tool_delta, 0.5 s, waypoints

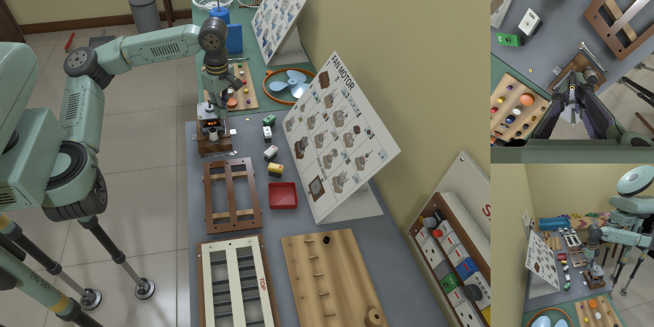R -94 638 779, 0 100 0, -63 0 -77, 7. Base. Camera 770, -3 75 66, 100 4 0

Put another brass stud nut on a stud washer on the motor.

R497505501500500625498 B500500500
